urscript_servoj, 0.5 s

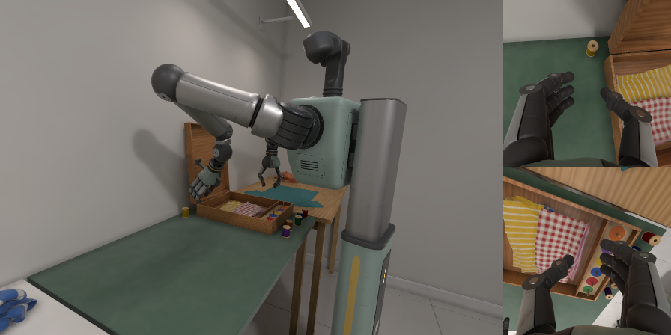R joints 119 39 -121 130 -67 10 -40, 409 -180 156, 0 0 -100, -80 -59 0, 39, tips 0 -30 145, 23 28 146, 0 28 146, -23 28 146. L joints 114 37 -126 131 -60 -31 -89, 514 171 140, 53 -2 -85, 4 -100 5, 40, tips 0 30 145, 23 -28 147, 0 -28 146, -23 -28 147. Torso joints 730. Base. Camera -283 826 437, 62 -77 -16, -77 -64 5
servoj([2.0739, 0.6886, -2.1062, 2.2696, -1.1710, 0.1682, -0.6965]) # right
rq_move(175) # right
set_thumb([0.000, -0.030, 0.145]) # right
set_index([0.023, 0.028, 0.146]) # right
set_middle([0.000, 0.028, 0.146]) # right
set_ring([-0.023, 0.028, 0.146]) # right
servoj([1.9864, 0.6514, -2.1941, 2.2899, -1.0458, -0.5362, -1.5547]) # left
rq_move(174) # left
set_thumb([0.000, 0.030, 0.145]) # left
set_index([0.023, -0.028, 0.147]) # left
set_middle([0.000, -0.028, 0.146]) # left
set_ring([-0.023, -0.028, 0.147]) # left
set_torso([0.730])
set_base([0.000, 0.000, 0.0000])

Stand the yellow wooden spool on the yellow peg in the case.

servoj([2.0842, 0.7013, -2.1089, 2.2884, -1.1705, 0.1677, -0.7610]) # right
servoj([1.8033, 0.9909, -2.1458, 2.2656, -0.6565, -0.6750, -2.4008]) # left
set_base([0.000, 0.000, -0.0005])
